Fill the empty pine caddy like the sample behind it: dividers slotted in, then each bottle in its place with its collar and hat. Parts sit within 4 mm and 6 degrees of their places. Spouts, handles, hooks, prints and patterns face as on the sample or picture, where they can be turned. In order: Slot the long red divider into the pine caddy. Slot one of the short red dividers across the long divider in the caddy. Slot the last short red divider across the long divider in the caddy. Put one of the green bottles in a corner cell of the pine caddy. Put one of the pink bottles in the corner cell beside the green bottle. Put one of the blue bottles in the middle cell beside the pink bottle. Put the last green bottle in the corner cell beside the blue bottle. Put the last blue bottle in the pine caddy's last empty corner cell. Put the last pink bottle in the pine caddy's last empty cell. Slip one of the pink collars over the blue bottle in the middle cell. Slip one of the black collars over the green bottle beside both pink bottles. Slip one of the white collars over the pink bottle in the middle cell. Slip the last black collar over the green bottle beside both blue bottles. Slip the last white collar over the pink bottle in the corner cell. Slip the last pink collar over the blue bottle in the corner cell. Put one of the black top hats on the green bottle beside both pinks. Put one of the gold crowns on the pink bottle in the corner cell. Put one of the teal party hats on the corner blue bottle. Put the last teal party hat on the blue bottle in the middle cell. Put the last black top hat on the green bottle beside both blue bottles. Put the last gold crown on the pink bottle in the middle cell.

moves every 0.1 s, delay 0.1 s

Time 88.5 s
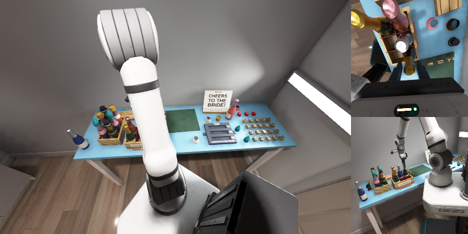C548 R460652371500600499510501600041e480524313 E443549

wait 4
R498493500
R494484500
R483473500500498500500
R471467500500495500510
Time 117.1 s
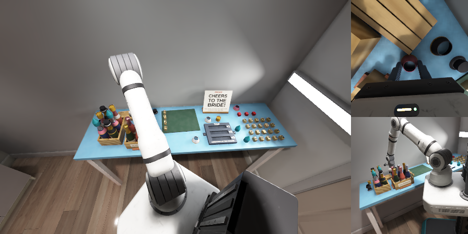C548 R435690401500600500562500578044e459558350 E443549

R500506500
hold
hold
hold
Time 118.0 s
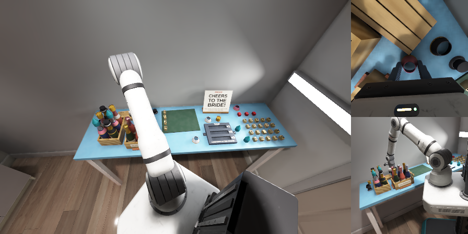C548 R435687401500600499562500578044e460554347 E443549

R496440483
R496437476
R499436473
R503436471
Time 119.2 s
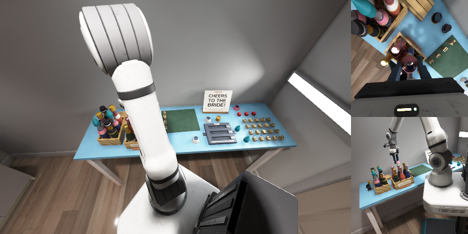C548 R445638370500600500562500578044e478521305 E443549

hold
hold
R500504500
R501508500
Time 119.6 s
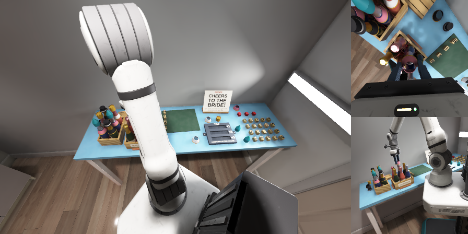C548 R445639370500600500562500578044e478521306 E443549

R501511500
R500511501
R500511500
R500512500
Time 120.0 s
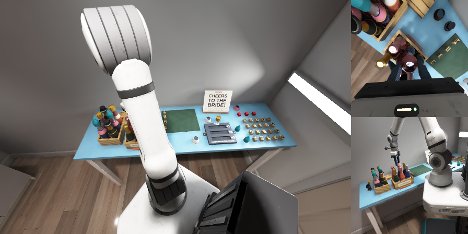C548 R445644370500600499562500578044e477523308 E443549

R500511500
R500511500
R500511500
R500512500
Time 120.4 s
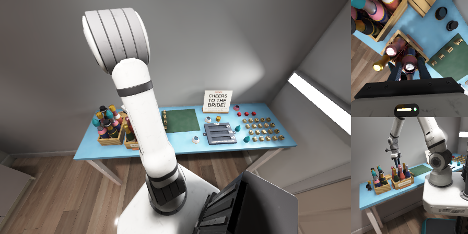C548 R445648370500600499562500578044e475524311 E443549

R500516500
R500521500
R500526500
R500526500
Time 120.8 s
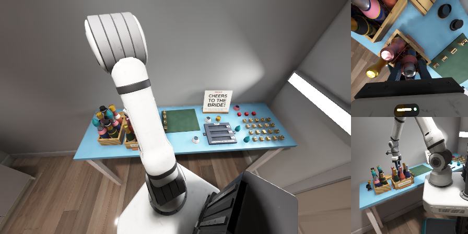C548 R445656370500600499562500578044e473527316 E443549

R500521500
R500514500
hold
R500502500
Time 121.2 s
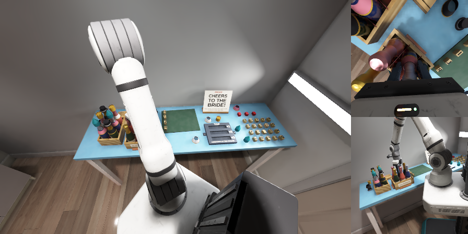C548 R445663370500600499562500578044e470529320 E443549

hold
hold
R500500500500500500510
hold
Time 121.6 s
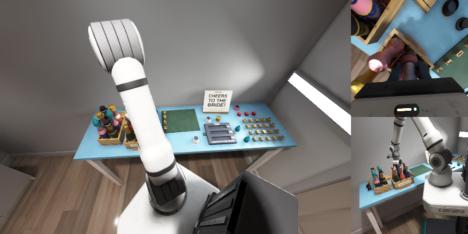C548 R445663370500600499562500578044e470529320 E443549

hold
hold
hold
hold
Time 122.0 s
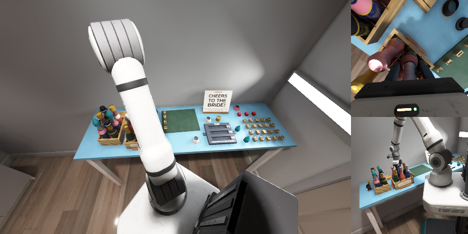C548 R445663370500600499562500578054e470529321 E443549

hold
R500491500
R500481501
R499466505500501500500
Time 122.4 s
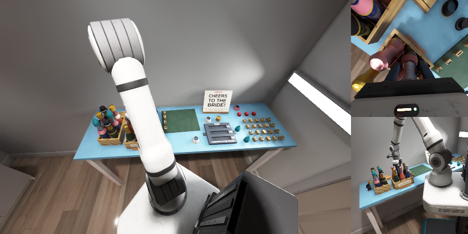C548 R445660370500600499562500578054e471528318 E443549

R497458510500502500500
R494458518500504500500
R492468524500504500500
R489488533500505500500
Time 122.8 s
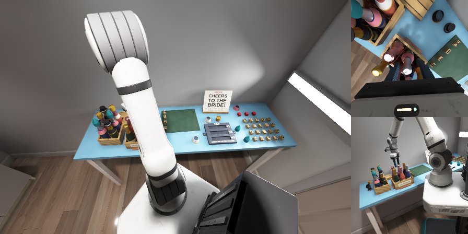C548 R443644376500600500566500575054e474525313 E443549

R488507540500505500500
R488524546500506500500
R489533550500507500500
R492539550500507500500
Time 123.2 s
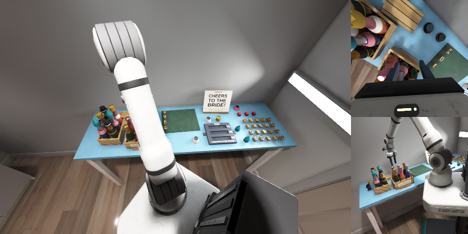C548 R439651394500600499572500570054e469534328 E443549

R495541550500507500500
R499542549501507500500
R503542548501506500500
R506541542501505500500
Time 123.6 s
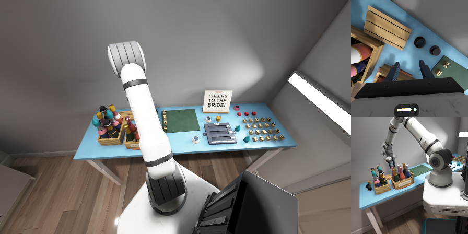C548 R438667413501600499578500563054e465551346 E443549

R508538534501504501500
R507530522501503501500
R505521512
R502511505
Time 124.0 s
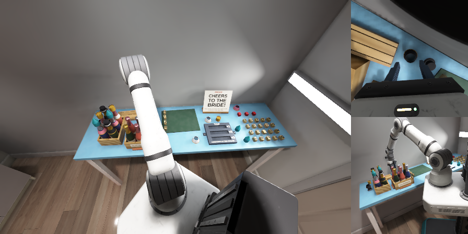C548 R440680423500600499580501559054e464563355 E443549

hold
hold
hold
R500505499
R500510499
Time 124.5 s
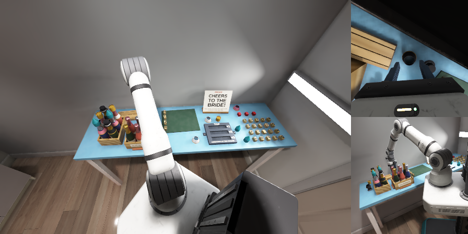C548 R441681424500600499580501560054e464563356 E443549

R500516499
R500518500
R500516500
R500512500
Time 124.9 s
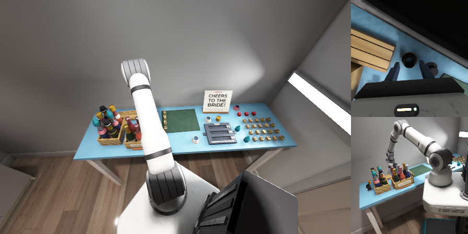C548 R441688424500600499580501560054e464567358 E443549

hold
R500502500
hold
hold
R500499500500501500490
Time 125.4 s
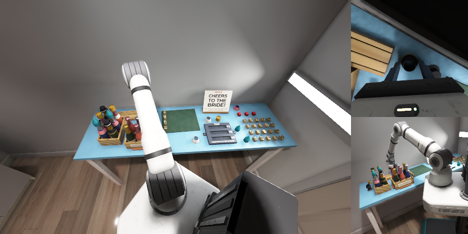C548 R440690424500600499580501560054e463568359 E443549

hold
hold
hold
R500501500
R500503500
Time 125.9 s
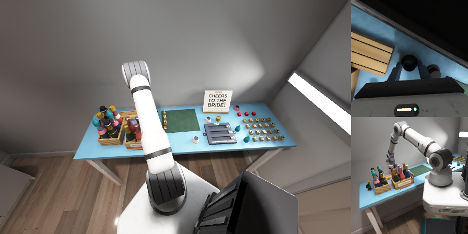C548 R440690424500600499581501559044e463568359 E443549

R500505500
R500506499
hold
R500505499
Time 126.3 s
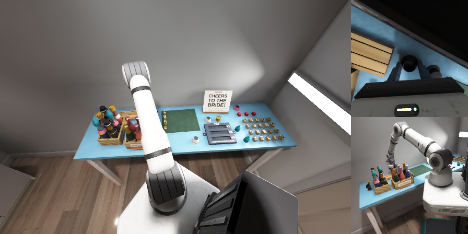C548 R440691424500600500581500559044e463569359 E443549

hold
hold
hold
R500494499
R500482497
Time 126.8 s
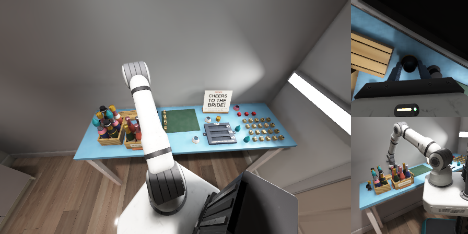C548 R440691424500600500581500559044e463569359 E443549

R499464492500499500500
R498452483500498500500
R497447471500497499500
R495447461500497499500
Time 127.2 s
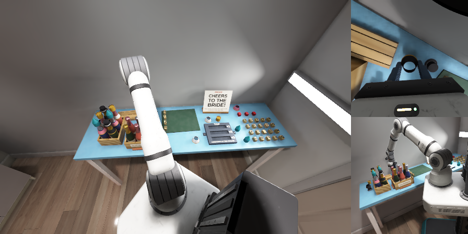C548 R440676419500600500580500560044e465555350 E443549

R494447455500496500500
R494448453499496500500
R494449452499496500500
R494450452499496500500
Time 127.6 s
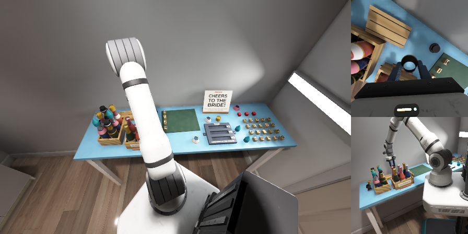C548 R437655401500600500577500564044e467537332 E443549

R494451450499496500500
R494455448499496500500
R492468443499496500500
R491482439499496500500
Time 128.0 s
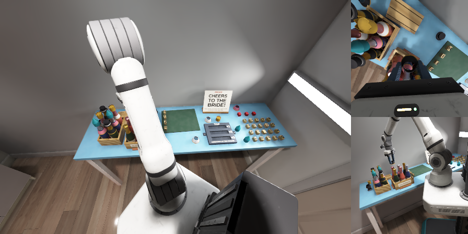C548 R435637381500600500573500568044e473524311 E443549

R492496439499496500500
R493505445500497500500
R495512459499498500500
R496513475499499500500
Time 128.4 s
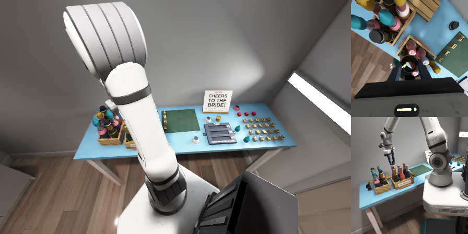C548 R432636358500600500570500572044e476520299 E443549

R498509490
R500504497
hold
R500500500
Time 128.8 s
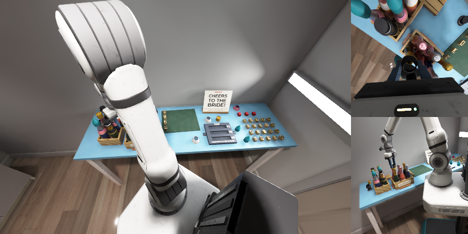C548 R431639354500600499569500572044e475520298 E443549

hold
hold
hold
R500504500
R501509500
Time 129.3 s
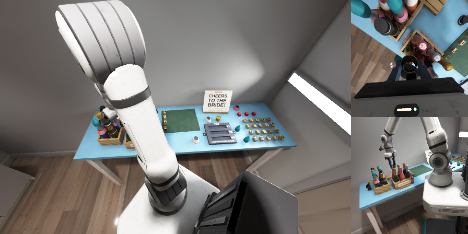C548 R431639354500600499569500572044e475520299 E443549

R501512500
R500511500
R500510500
R500511500
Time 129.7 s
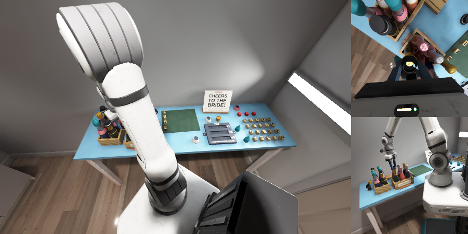C548 R431644354500600499569500572044e473521301 E443549

R500511500
R500511501
R500511500
R500512500
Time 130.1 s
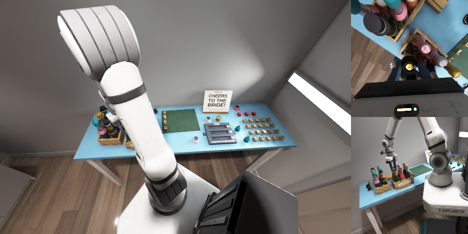C548 R431648354500600499569500572044e471522304 E443549

R500517500
R500522500
R500526500
R500525500
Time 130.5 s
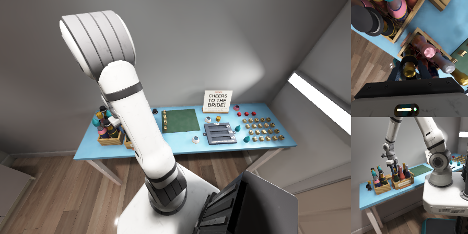C548 R431657354500600499569500572044e467525309 E443549

R500521500
R500514500
R500507500
hold
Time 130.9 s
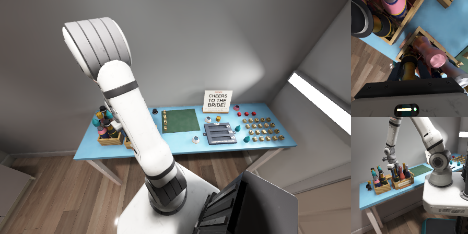C548 R431663354500600499569500572044e464527313 E443549

hold
hold
R500500500500500500509
hold
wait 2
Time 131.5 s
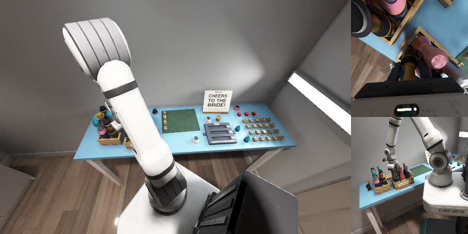C548 R431663354500600499569500572054e464528313 E443549

hold
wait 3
R501491500
R501480500
R503464500
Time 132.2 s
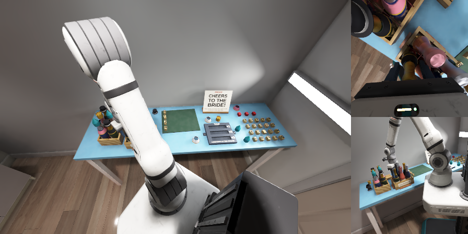C548 R432660354500600499569500572054e466526311 E443549

R506453499
R514447499
R524448498
R537458497
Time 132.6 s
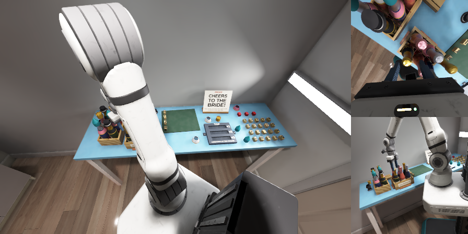C548 R437640354500600499569500572054e478519298 E443549

R549471496
R559485496
R564495496
R564508496
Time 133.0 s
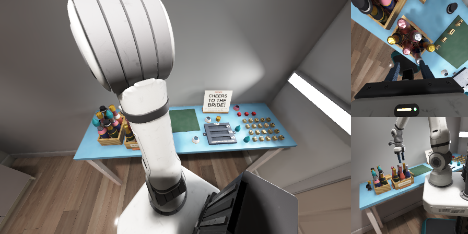C548 R458632352499600499569501572054e489516285 E443549

R563519496
R561527498
R561530499
R560531501
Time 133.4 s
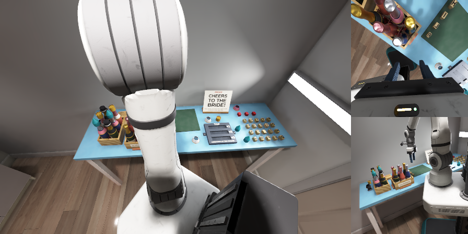C548 R483641351499600499569501572054e492516286 E443549

R559531503
R559533505
R559534508
R558534510
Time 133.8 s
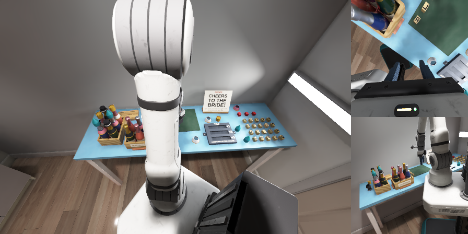C548 R506653353499600499569502572054e497519300 E443549

R557534512
R556535514
R554537515
R544539513
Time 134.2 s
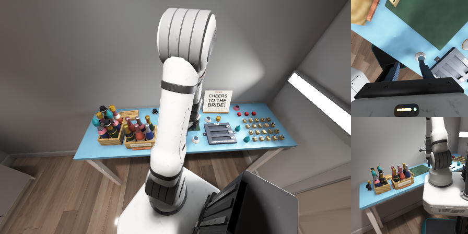C548 R528667358499600499569502572054e511526317 E443549

R532539510
R517534507
R508525503
R502513501
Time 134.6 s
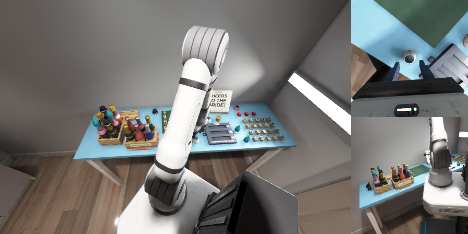C548 R537680360499600499569501572054e520535329 E443549

hold
hold
hold
R499505499
R499511498
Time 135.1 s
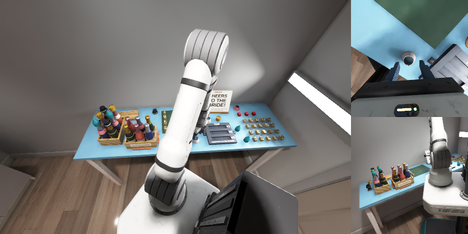C548 R537681361500600499569501572054e521536330 E443549

R499517498
R500518499
R500516499
R500512500
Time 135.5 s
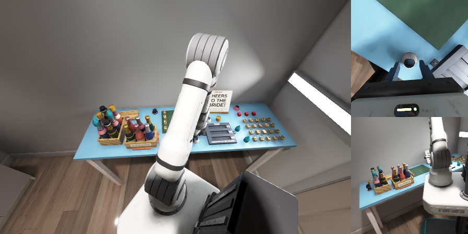C548 R536688360500600499569501572054e523541335 E443549

hold
R499502500
hold
hold
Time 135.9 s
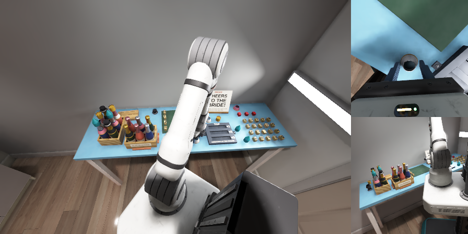C548 R536690360500600499569501572054e524542336 E443549

hold
R500500500500500500490
hold
hold
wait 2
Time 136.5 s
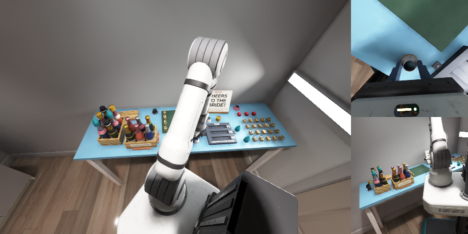C548 R536690360500600499569501572044e524542336 E443549

hold
R500501500
R500503500
R500505500
R500506500
hold
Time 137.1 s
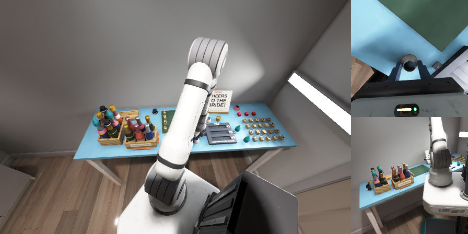C548 R536691360500600499569501572044e524543337 E443549

hold
R500504500
hold
hold
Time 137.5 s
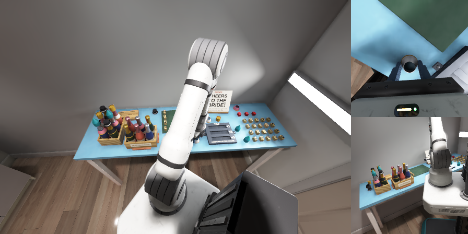C548 R536691360500600499569501572044e525543337 E443549

R500494500
R499484500
R494470499
R486461499
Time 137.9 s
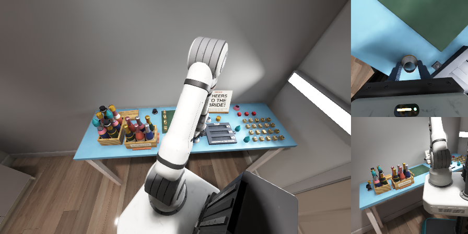C548 R536687360500600499569501572044e522539333 E443549

R472457499
R459458498
R452459497
R450460497
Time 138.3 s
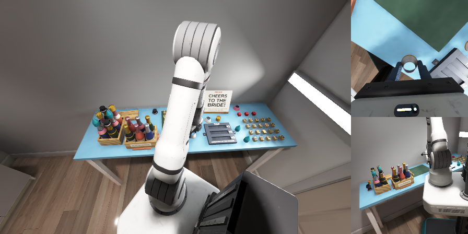C548 R524671359500600499569500572044e508527319 E443549

R449461497
R448462497
R448463497
R448463497
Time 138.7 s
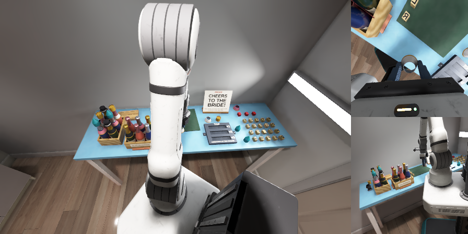C548 R504655358501600499569500572044e496519303 E443549

R447464498
R446465498
R445468498
R443472497
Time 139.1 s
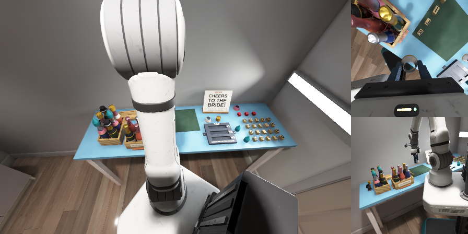C548 R483641357501600499569500572044e491517290 E443549

R440482497
R438492497
R442502498
R450507499
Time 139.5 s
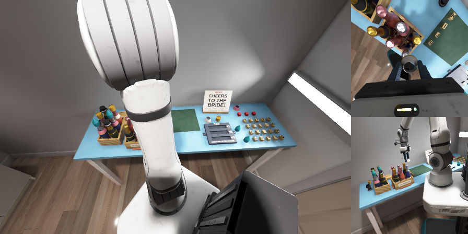C548 R459634356501600499569500572044e486517290 E443549

R464511499
R478512499
R490509500
hold
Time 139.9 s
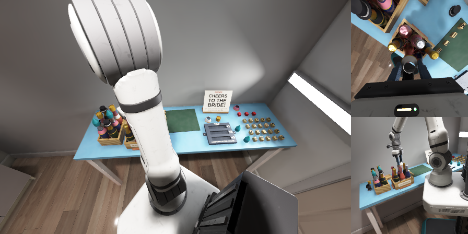C548 R447638355501600499569500572044e482518295 E443549

hold
R500500500
hold
R500502500
R500506500
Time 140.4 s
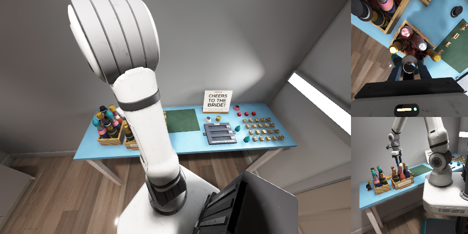C548 R446639355500600499569500572044e481518296 E443549

R500510500
R500512500
R500511500
R500511500
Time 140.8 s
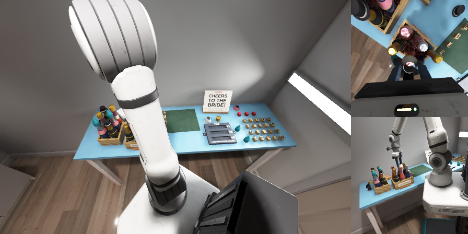C548 R446643355500600499569500572044e480519298 E443549

R500511500
R500511500
R500511500
R500511500
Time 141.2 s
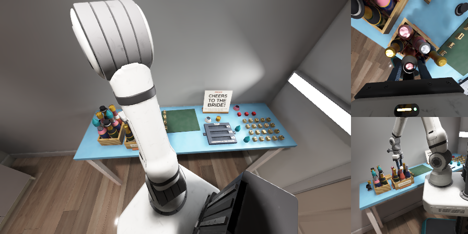C548 R446647355500600499569500572044e478520302 E443549

R500514500
R500519500
R500524500
R500526500
